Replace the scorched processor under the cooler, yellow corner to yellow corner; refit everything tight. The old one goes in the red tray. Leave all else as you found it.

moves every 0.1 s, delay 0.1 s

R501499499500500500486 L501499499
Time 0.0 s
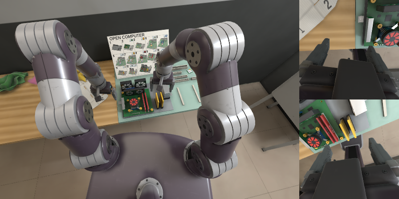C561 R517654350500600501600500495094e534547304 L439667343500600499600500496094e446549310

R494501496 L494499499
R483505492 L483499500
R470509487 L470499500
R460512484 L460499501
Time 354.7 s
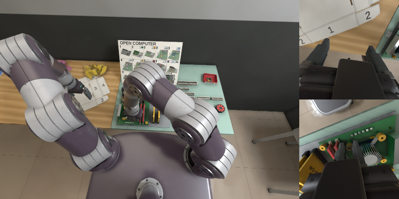C561 R479694320500600500401500511021e500572303 L402668344500600500600500496094e427556308

R500499499500444500500
R501499499500448500479
hold
R501499499500500501500
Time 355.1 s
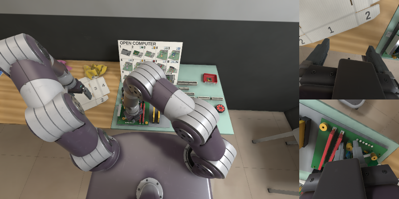C561 R479694320500600500420500439015e500572303 L402668344500600500600500496094e427556308

R501499499500527501500
R501499499500547500500
R501499499500555500500
R501499499500557500500
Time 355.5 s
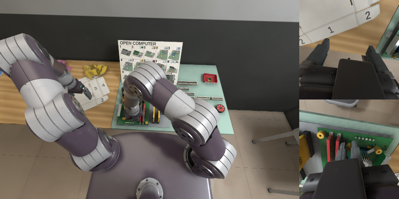C561 R479694320500600500400500492015e500572303 L402667344500600500600500496094e427556307

R501499499500557500500
R501499499500556499500
R501499499500556499500
R501499499500556499500
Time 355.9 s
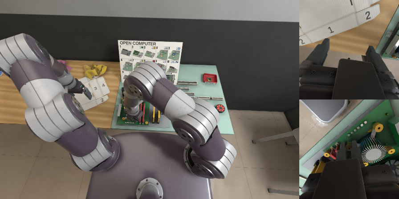C561 R479694320500600500427500568015e500572303 L402667344500600500600500496094e427556308

R501499499500557499500
R501499499500556499500
R501499499500556499500
R501499499500557500500
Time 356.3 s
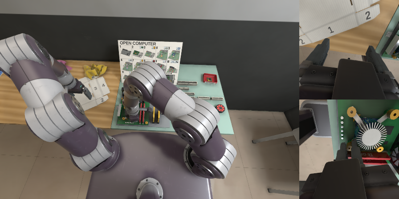C561 R479694320500600500502500600015e500573303 L402667344500600500600500496094e427556308

R501499499500557500500
R501499499500556500500
R501499499501556500500
R501499499501557499500
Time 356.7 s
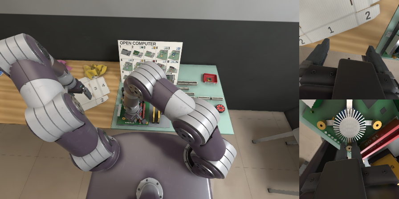C561 R479694320500600500568500573015e500573303 L402667344500600500600500496094e427556307

R501499499500557500500
R501499499500556500500
R501499499500556500500
R501499499500557500500
